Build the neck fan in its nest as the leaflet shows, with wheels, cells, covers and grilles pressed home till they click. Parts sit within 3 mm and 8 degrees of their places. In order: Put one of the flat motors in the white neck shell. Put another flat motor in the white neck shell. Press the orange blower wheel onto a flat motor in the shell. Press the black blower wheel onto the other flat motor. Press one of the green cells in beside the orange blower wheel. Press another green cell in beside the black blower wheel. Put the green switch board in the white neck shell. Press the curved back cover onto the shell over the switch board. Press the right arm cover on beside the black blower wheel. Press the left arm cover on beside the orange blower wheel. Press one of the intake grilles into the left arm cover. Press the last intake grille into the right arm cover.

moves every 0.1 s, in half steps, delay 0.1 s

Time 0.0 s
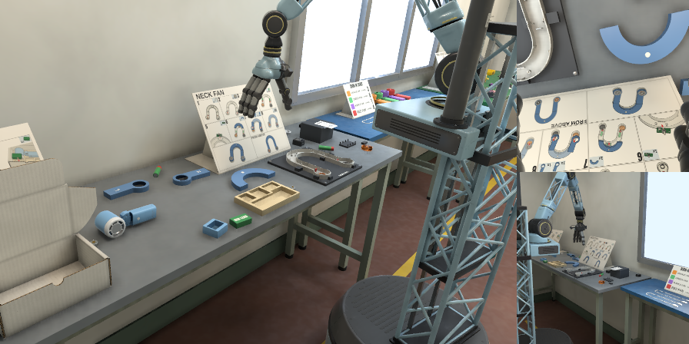C524 R519596612500600500418500442152t500408676i530590678m500590678r470590678e601446611

hold
Ri500503499r500503499
Ri500513494r500513494
Ri500520490r500520490
Ri500528482r500528482
Ri500522485r500522485
Ri500515489r500515489
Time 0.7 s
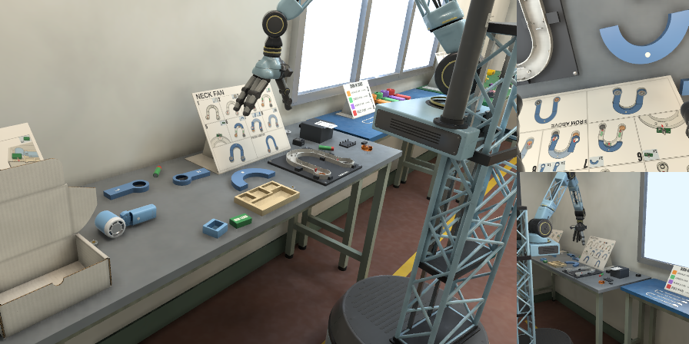C524 R519596612500600500418500442152t500407676i530617663m500590678r470617663e601446611

Ri500507494r500507494
hold
Ri500501499r500501499
R502500498t500504500m500497500
R503502496t500507500m500493500
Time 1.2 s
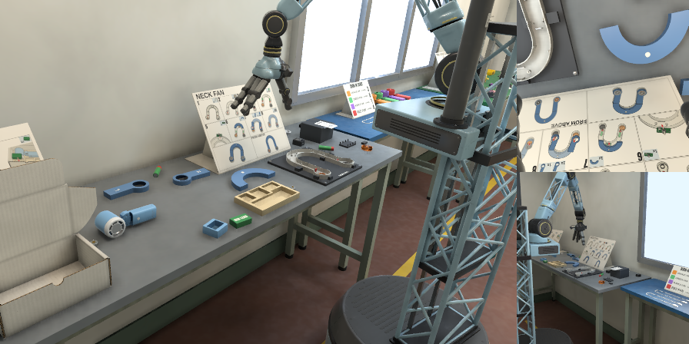C524 R519596612500600500418500442152t500408676i530622660m500590678r470622660e601446611

R503504495500498500500t500510500m500490500
R505506493500496500500t500511500m500490500
R508508489500494500500t500510499m500490499
R509510487500492500500t500508499m500489499
R509512485500488500500t500506499m500489499
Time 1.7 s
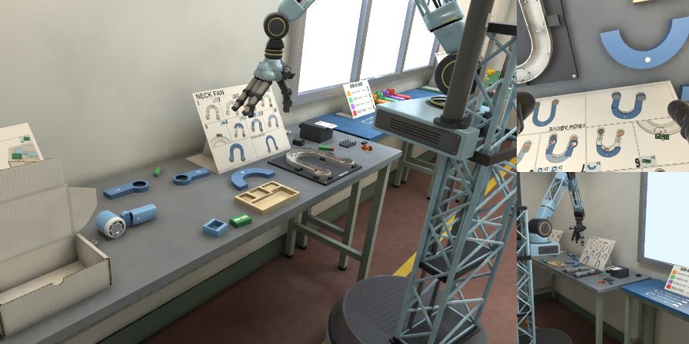C524 R520598610500600500421500439126t500423676i530623659m500573678r470623659e601446610

R511514484500482500500t500506500m500490500
R512516482500478500500t500507500m500490500
R512518480500476500500t500508500m500489500
R512520480500476500500t500508500m500488500
R514520480500474500500t500509500m500488500
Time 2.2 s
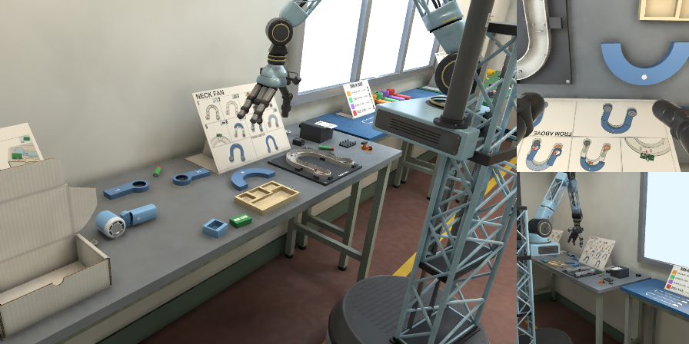C524 R523603605500600500434500425101t500432676i530623659m500557678r470623659e600447611

R514520480498474502500t500509500m500488498
R514520482498474502500t500509500m500488493
R514520482500476500500t500509500m500488488
R512520482500476500500t500509500m500489485
R512520480500474500500t500509500m500490489
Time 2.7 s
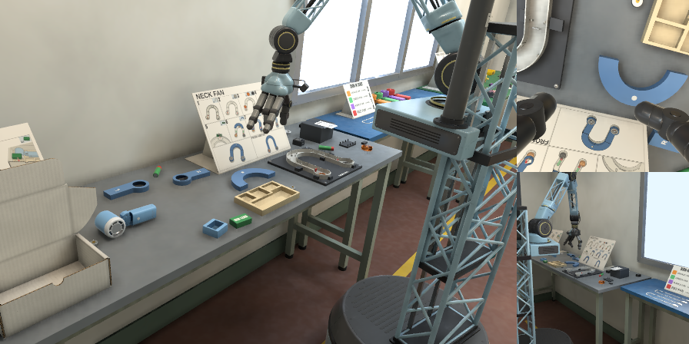C524 R527608600500600499453499412070t500444676i530623659m500537666r470623659e598448612

R512520482500474500500t500509497m500490494
R514522482500474500500t500510492m500490498
R512522482498476500500t500511487m500490500
R512522482498476500500t500511484m500495499
R512520482500474500500t500511489m500495500
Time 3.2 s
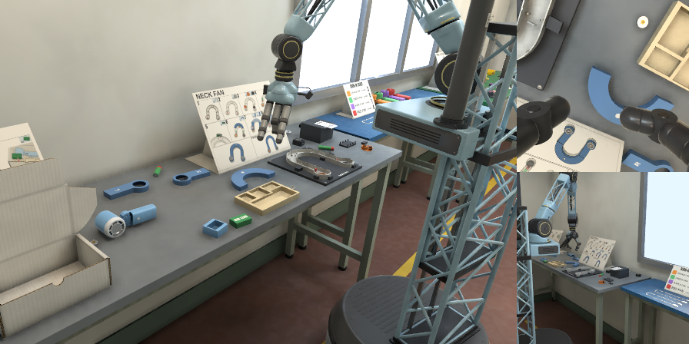C524 R530614596500600499474499403040t500460664i530623659m500523660r470623659e595451614

R512520482500474500500t500509494
R514522482500474500500t500507498m500497500
R513522484500476502500t500506500
R512522482500476502500t500505501
R512522482500474500500t500506500
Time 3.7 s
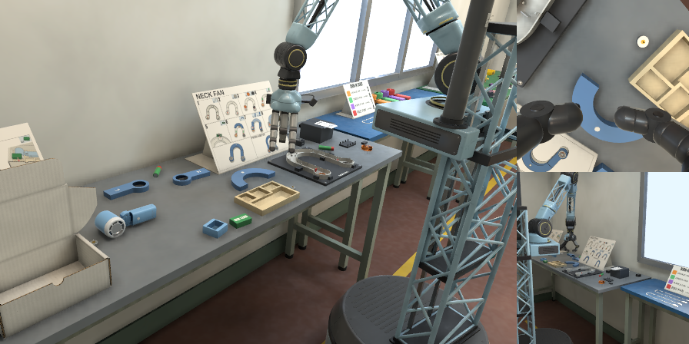C524 R533619591500600499497499400025t500471658i530623659m500520660r470623659e592453614

R511522484498474500500t500505500
R511522484498474500500t500505500
R512522482500476500500t500502499i500501499m500495498r500501499
R512522482500474500500t500501500i500502498m500499500r500502498
R512522482500474500500t500501499m500499499
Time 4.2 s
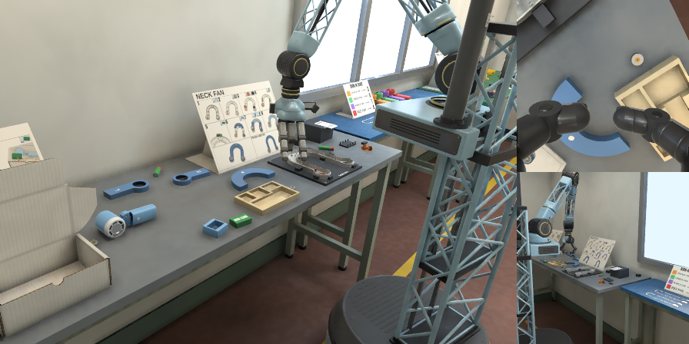C524 R536625587501600498521498402018t500476658i530622659m500518659r470622659e588456615

R511524484500474500500t500501500i500503497m500502501r500503497
R511524484500476500500
R509522484500476500500
R511522484500474500500i500504496r500504496
R511524484498474500500m500501500
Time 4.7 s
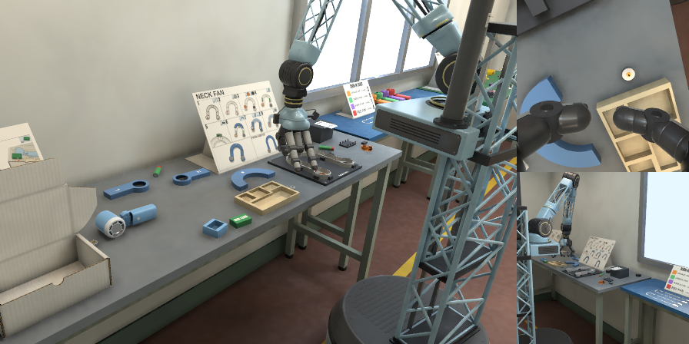C524 R539631582501600499543498410019t500477658i530622660m500519660r470622660e583460614

R511524484498474500500
R511524486500476500500
R511524484500476500500
R509522484500474500500r500503497
R509522485500474500500i500503497
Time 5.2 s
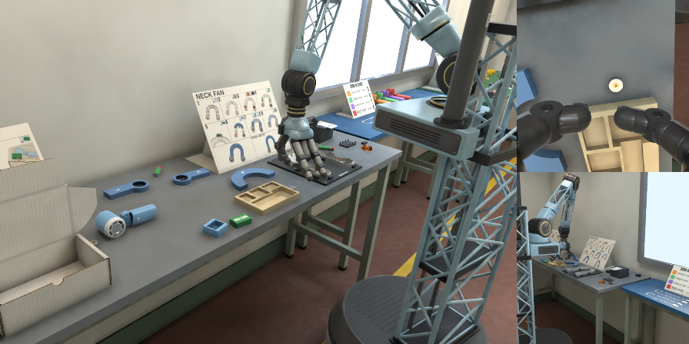C524 R541638578502600498563497422019t500477658i530622659m500520660r470622660e578464613

R511522488500476500500r500504496
R509522487500480500500i500504496
R506520489500484502500
R506518491500488502500
R505514493500492500500
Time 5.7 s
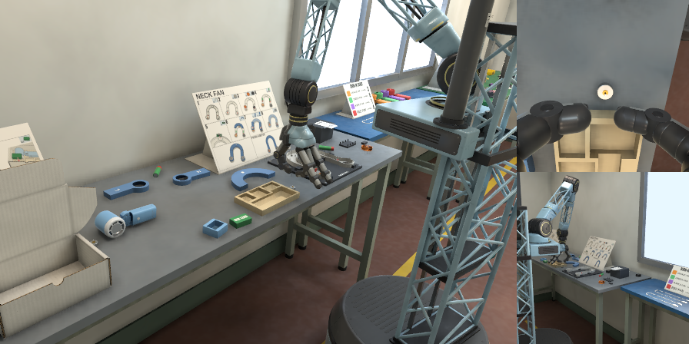C524 R543643575502600498575498434019t500477658i530621660m500520660r470621660e574468610

R503512495
R502510498500498500500
R502508498500498500500
hold
hold
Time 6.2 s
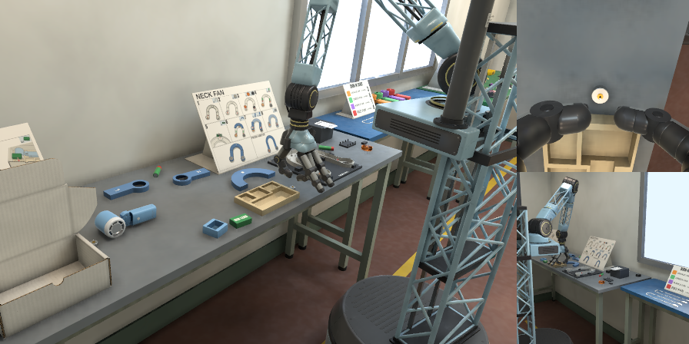C524 R544646575502600499577497436019t500477658i530621660m500520660r470621660e572470609

hold
R498520500
R496540499
R498546500
R500532500
R502516500
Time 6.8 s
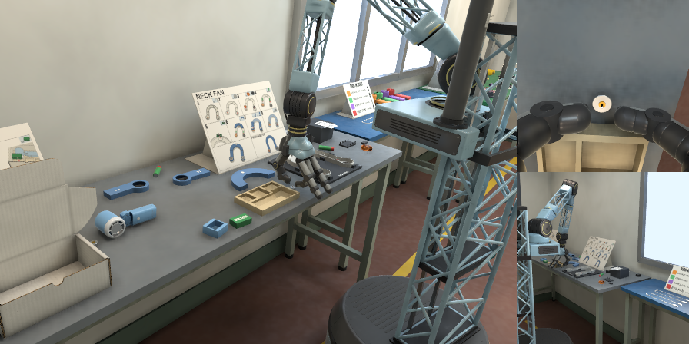C524 R544653574503600498577497436019t500477658i530621660m500520660r470621660e566475605

hold
hold
Rt500502500i500503497m500498500r500503497
Rt500505500m500495500
hold
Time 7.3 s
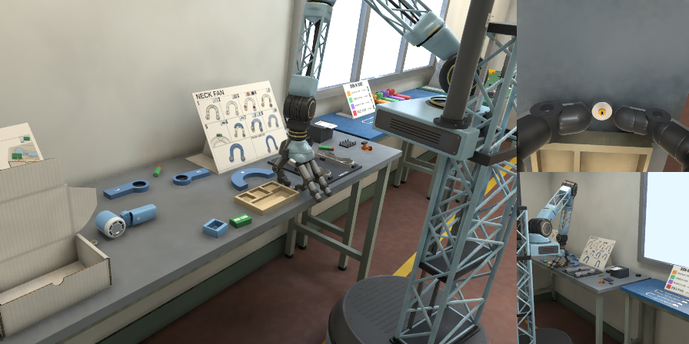C524 R544654575502600499577497436018t500478658i530621660m500519660r470621660e565475604

Rt500504500m500495500
Rt500503500m500495500
Rt500499499i500503497m500498498r500503497
Ri500501499m500498498r500501499
Rt500500499i500501499r500501499
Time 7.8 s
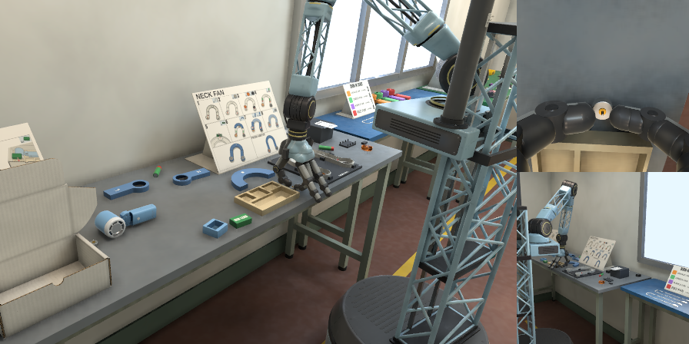C524 R544654575502600499577497436012t500480658i530620661m500516660r470620661e566475604

Rt500502499i500501499m500498499r500501499
Ri500501499m500498500r500501499
hold
R502498500
R504482503500502500500i500502498m500497499r500502498
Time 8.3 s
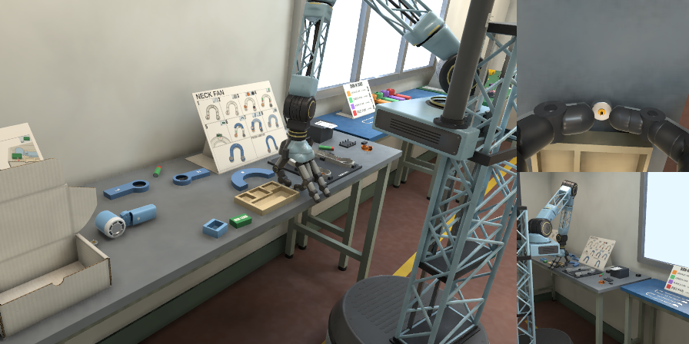C524 R544654575502600499577497436012t500480658i530617664m500516660r470617664e566475604

R509464508500506500500i500502498r500502498
R529450528500522500500i500502498r500502498
R553450551498538500500
R574460570498548500500
R586474580500552500500
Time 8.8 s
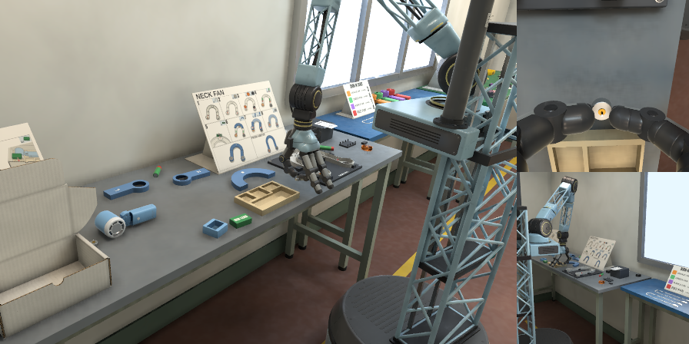C524 R551644582502600498563497422012t500480658i530613666m500516661r470613666e577464609

R586488578500550500500
R579496573500546500500
R562504559500534498500
R539508538500520498500
R519508518
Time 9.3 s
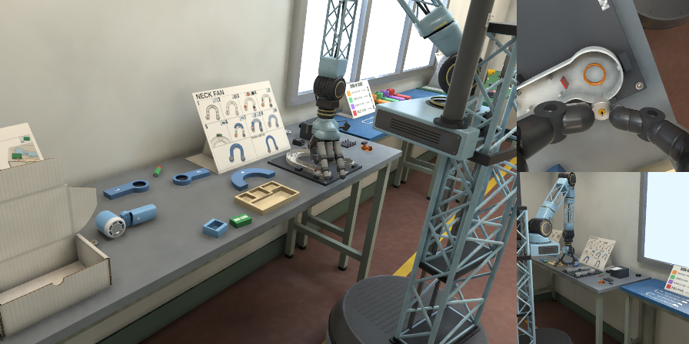C524 R570642600500600497529497404012t500480658i530613667m500516661r470613667e582458606

R507504505502502498500
hold
hold
R502516500
R506530501500500498500
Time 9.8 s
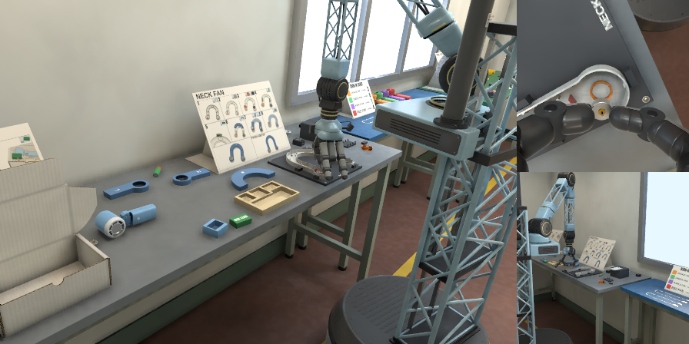C524 R571643602501600498527497404012t500480658i530613667m500516661r470613667e580460603

R504536499
R500528502500500500500i500504497r500504497
R500516500t500501500i500501499m500499500r500501499
R500504500t500499500i500501500m500501500r500501500
hold
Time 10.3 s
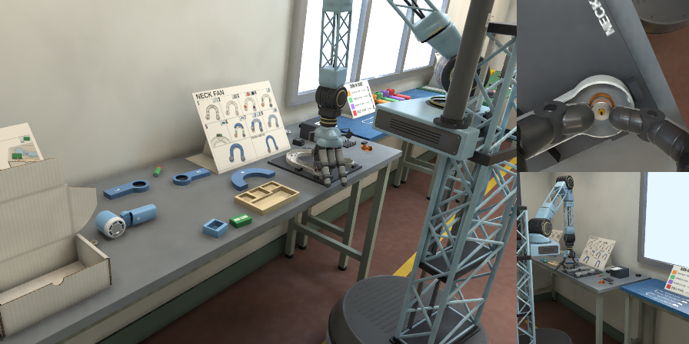C524 R572650602501600497527497404012t500480658i530613667m500515660r470613667e572465597

Rt500499500i500501499m500502501r500501499
Ri500500501r500500501
Ri500501500m500503501r500501500
hold
Rm500504501
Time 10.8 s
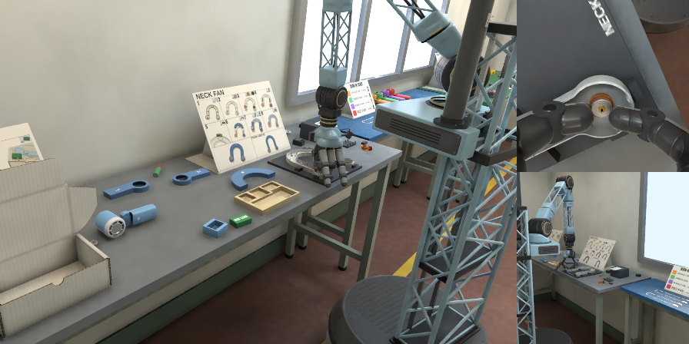C524 R572650602501600497527497404013t500479658i530613667m500516660r470613667e572465597

hold
hold
R500496500i500499501r500499501
R500486500m500503502e499486504
R500468500i500501500r500501500e498470502
R500454500i500506495m500500499r500506495e502454502
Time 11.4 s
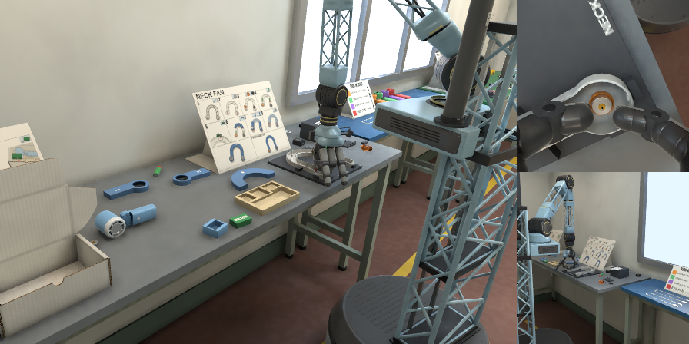C524 R572647602501600497527497404017t500479658i530613667m500519661r470613667e573462598

R500444500i500507494m500499499r500507494e514444513
R502446500i500506495r500506495e512446513
R500452502e503452505
R500456500i500505496r500505496e498458502
R500456500i500505496r500505496e498456500
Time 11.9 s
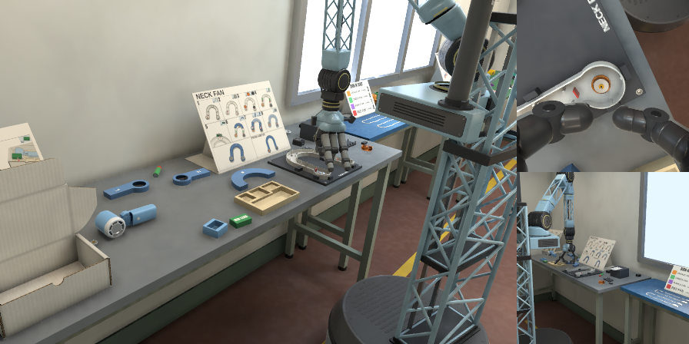C524 R572634602501600497527497404016t500479658i530617664m500519660r470617664e574449599

R502460500i500505496r500505496e493460495
R500472500i500505496r500505496e483474484
Ri500505496r500504496e486488487
hold
Rr500504496
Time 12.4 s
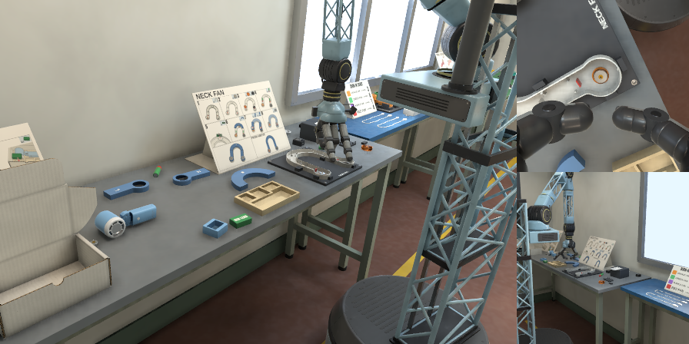C524 R572628602501600497527497404016t500479658i530623658m500519660r470621660e572443597

hold
hold
hold
B500500497
Rr500505496 B500500491
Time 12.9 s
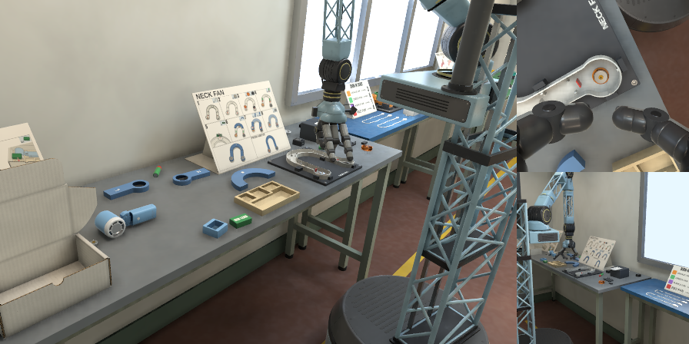C524 R572628602501600497527497404016t500479658i530625657m500519660r470622660e572443598

B500500483
Rr500503497 B500500477
R502500502 B500500471
B500500465
B500500459
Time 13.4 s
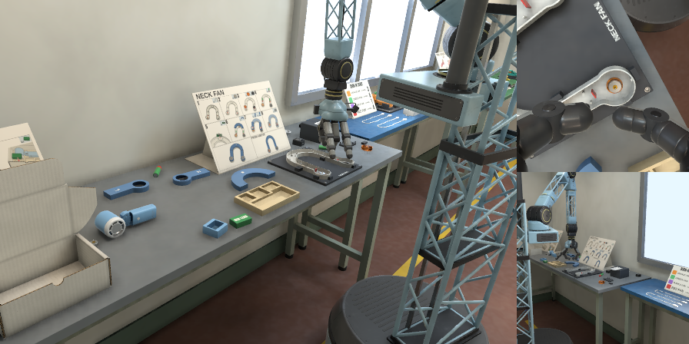C524 R575628611501600497518497402016t500479658i530625657m500519660r470625656e575443606

B500500454
B500500448
B500500443
B500500438
R502498502 B500500434
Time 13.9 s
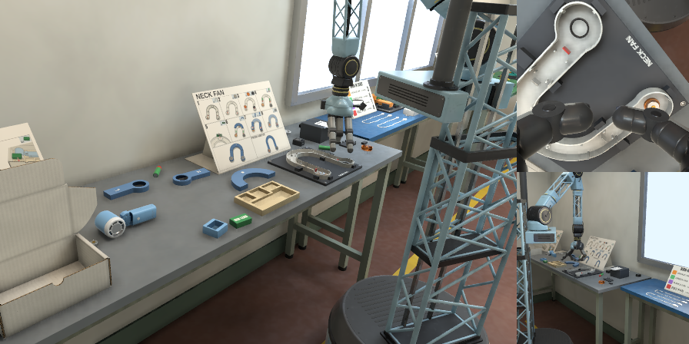C524 R586628628501600497499497400016t500479658i530625657m500519660r470625656e585443624

B500500430
B500500427
B500500424
B500500421
B500500418
